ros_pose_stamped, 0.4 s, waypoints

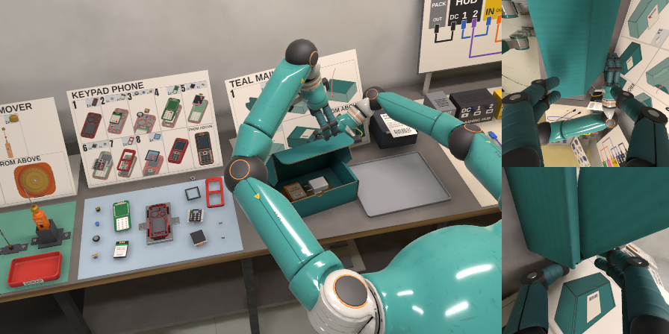R 672 -30 58, -2 82 -57, -1 57 82, 25, tips 0 -21 145, 12 20 147, -12 21 147. L 568 15 269, 6 -28 -96, 100 -2 7, 75, tips 0 47 146, 12 -46 147, -12 -46 146. Base. Camera -320 522 1096, 68 -23 -69, -38 -92 -6
right_pose: {position: {x: 0.6724, y: -0.0298, z: 0.0583}, orientation: {x: 0.012, y: -0.885, z: -0.465, w: 0.007}}
right_gripper: {position: 0.0247}
right_thumb: {thumb_x: 0.0000, thumb_y: -0.0213, thumb_z: 0.1451}
right_index: {index_x: 0.0115, index_y: 0.0200, index_z: 0.1470}
right_middle: {middle_x: -0.0115, middle_y: 0.0210, middle_z: 0.1470}
left_pose: {position: {x: 0.5678, y: 0.0154, z: 0.2686}, orientation: {x: 0.708, y: 0.691, z: -0.077, w: 0.122}}
left_gripper: {position: 0.0753}
left_thumb: {thumb_x: 0.0000, thumb_y: 0.0467, thumb_z: 0.1457}
left_index: {index_x: 0.0115, index_y: -0.0457, index_z: 0.1468}
left_middle: {middle_x: -0.0115, middle_y: -0.0456, middle_z: 0.1463}
base: {forward: 0.0000, left: 0.0000, turn_left: 0.000}

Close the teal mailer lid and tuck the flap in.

right_pose: {position: {x: 0.6723, y: -0.0297, z: 0.0582}, orientation: {x: 0.012, y: -0.885, z: -0.466, w: 0.007}}
right_gripper: {position: 0.0249}
right_thumb: {thumb_x: 0.0000, thumb_y: -0.0214, thumb_z: 0.1451}
right_index: {index_x: 0.0115, index_y: 0.0200, index_z: 0.1471}
right_middle: {middle_x: -0.0115, middle_y: 0.0204, middle_z: 0.1465}
left_pose: {position: {x: 0.5752, y: 0.0096, z: 0.2654}, orientation: {x: 0.694, y: 0.713, z: -0.084, w: 0.051}}
left_gripper: {position: 0.0754}
left_thumb: {thumb_x: 0.0000, thumb_y: 0.0466, thumb_z: 0.1457}
left_middle: {middle_x: -0.0115, middle_y: -0.0449, middle_z: 0.1468}
